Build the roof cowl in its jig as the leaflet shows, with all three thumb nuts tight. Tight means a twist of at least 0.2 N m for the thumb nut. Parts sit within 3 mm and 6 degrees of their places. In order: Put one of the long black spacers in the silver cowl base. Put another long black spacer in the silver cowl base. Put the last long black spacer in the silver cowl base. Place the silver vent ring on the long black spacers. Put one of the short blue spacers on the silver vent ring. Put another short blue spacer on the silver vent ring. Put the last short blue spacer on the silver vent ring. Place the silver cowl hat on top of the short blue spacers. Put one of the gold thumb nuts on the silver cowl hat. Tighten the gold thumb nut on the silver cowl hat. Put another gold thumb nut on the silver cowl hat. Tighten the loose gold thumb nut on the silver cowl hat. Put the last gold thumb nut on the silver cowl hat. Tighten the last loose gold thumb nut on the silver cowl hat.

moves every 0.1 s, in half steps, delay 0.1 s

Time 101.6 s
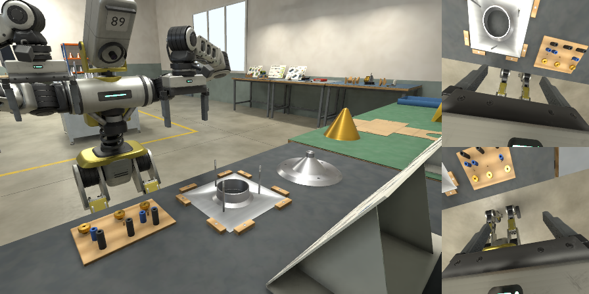C520 R390535400500600500422500438110e327513386 L472546421500600500422500438110e493508488

hold
B504500503
B515500511
B529501522
B542501533
B552502540
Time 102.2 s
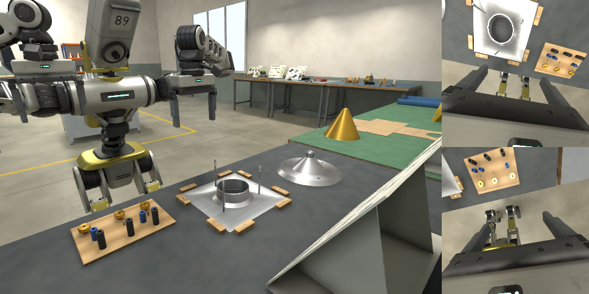C520 R400535394500600500424500435110e335513380 L480546419500600500424500434110e497508487

L502502500 B558502545
B560503547
R502500500 L502500502 B558502546
B553502541
B544502534
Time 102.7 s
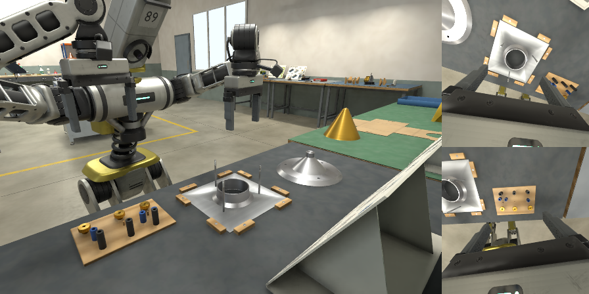C520 R439535375500600500437500423110e376513351 L514546414500600500437500423110e519508484

L498498500 B533501526
B519500515
L496498500
hold
hold
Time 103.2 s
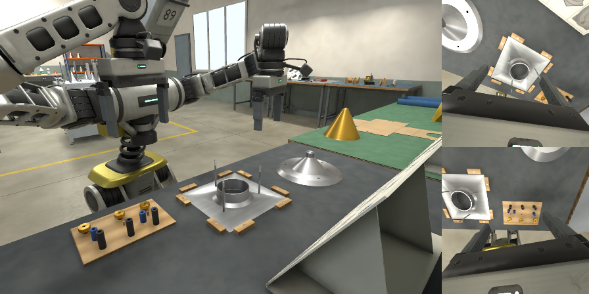C520 R455535370500600500442500419110e399513340 L527546414500600500442500419110e529508484

hold
hold
hold
R494520501500500500460e484504498 L516504516500494500460
R488544503500500500460e468504498 L536508535500488500460
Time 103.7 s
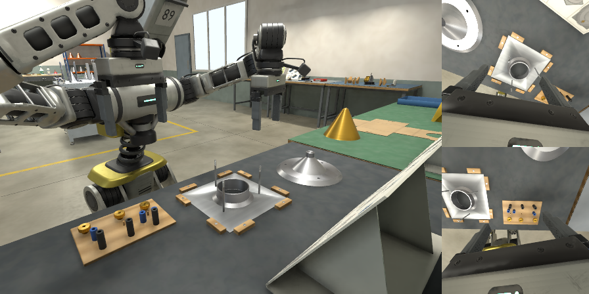C520 R455535370500600500442500419110e398513340 L527546414500600500442500419109e529508484

R479568504500500500460e454510499 L556512555500482500460
R473588505500500500460e450524496 L569516567500476500483
R469598504500500500464e454536497 L576518573500472500500
R469598504 L578518576500472500500
R469598504 L578518576500474500500
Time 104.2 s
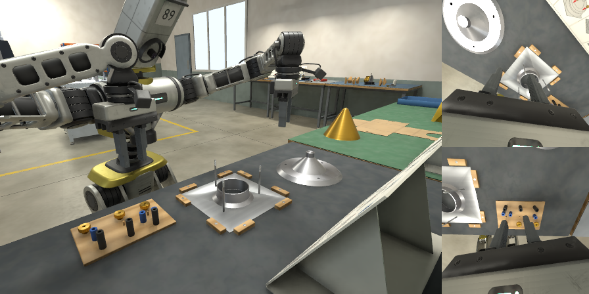C520 R448557371500600500442500419032e387518339 L545550430500600500460500408052e533511498

R471598505 L578516576500474500500
R473598505 L578516576502472500500
R475594503 L578518576502472500500
R484574502 L576518573500474498500
R492552501 L574516571500474498500
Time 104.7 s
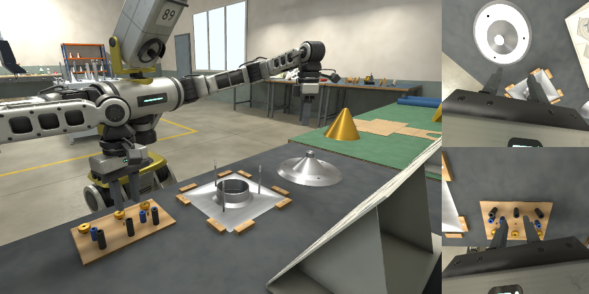C520 R441584373500600500442500419032e377529340 L566555451499600500485500401052e533516512

R498526502 L560514557500480500500
L542510539500486500500
R500500500 L520504518
hold
L500500500
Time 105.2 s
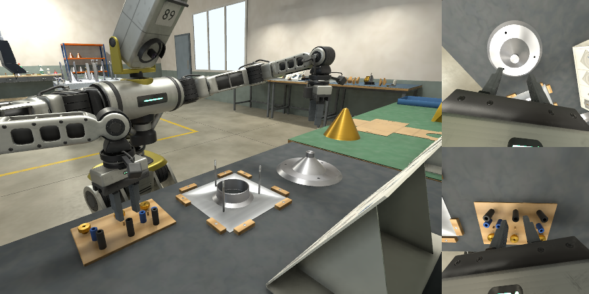C520 R441588373500600500442500419032e376531340 L578557462500600500498500400052e533518516

hold
R500502500
R500514500
R500526500
R500532500
R500530500
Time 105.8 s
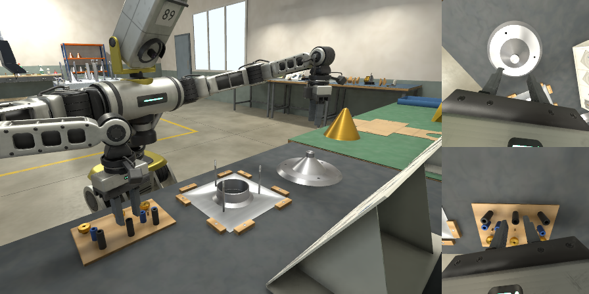C520 R441592373500600500442500419032e376532340 L578557462500600500498500400052e533518516

R500518500
hold
hold
R500500500500500500468
hold
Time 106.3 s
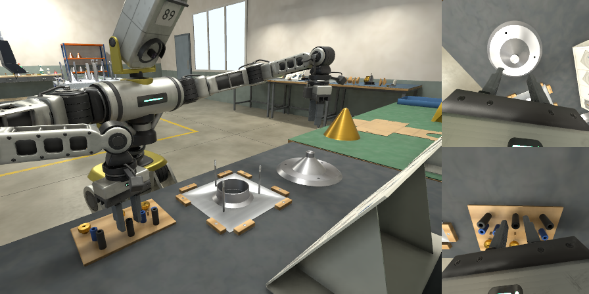C520 R441595373500600500442500419031e377534340 L578557462500600500498500400052e533518516

hold
hold
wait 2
R500478500
R502454500
R515432508
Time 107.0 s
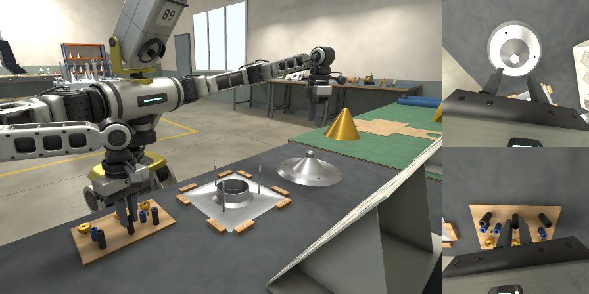C520 R441592373500600500441500419015e377533340 L578557462500600500498500400052e533518516

R532424520
R557438533e586466488
R577458545 Le498494502
R587472551
R588476553
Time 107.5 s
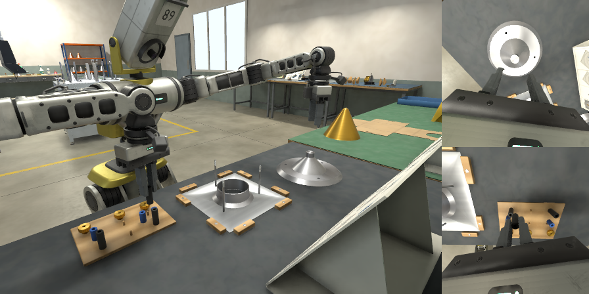C520 R455577381499600500442499419015e394526338 L578557462500600500498500400052e533518516

R588476553
R588476553 L500500500500498500500
R589478551
R589478551e592478543
R589480551
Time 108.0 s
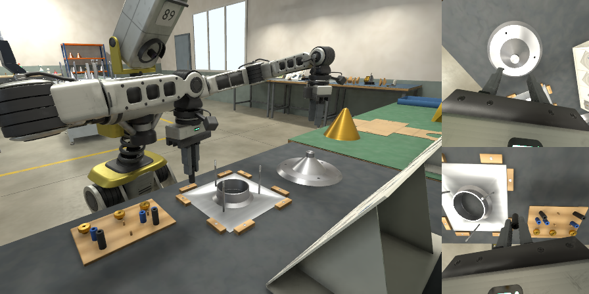C520 R479570395499600500441500419015e424521344 L578557462500600500499500400052e533517516

R589482551
R589484551
R588486553
R588488553
R591488551
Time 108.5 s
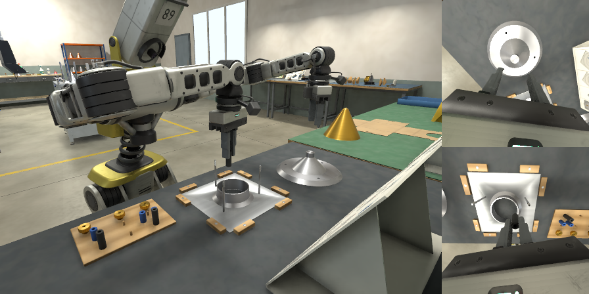C520 R503566409499600500441500419015e447517360 L578557462500600500499500400052e533517516

R591490549
R585494546
R564504536
R542514521
R519512506
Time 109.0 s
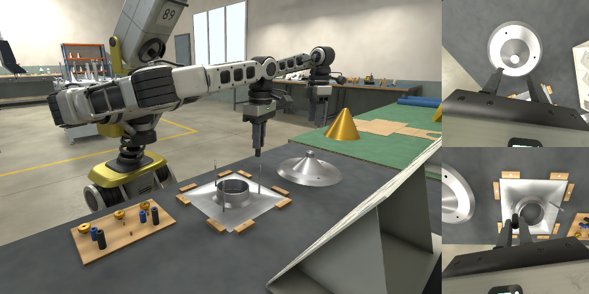C520 R525565421499600500442500419014e464517383 L578557462500600500499500400052e533517516

hold
R500500498
hold
R500504500
R500518500
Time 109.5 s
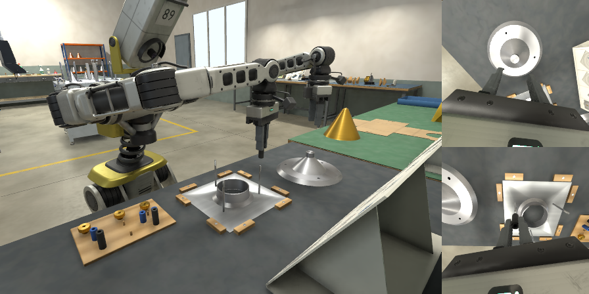C520 R525566421500600500442500419014e464518384 L578557462500600500499500400052e533517516

R500532500
R500532500
R498526498
R498528500
R500536500
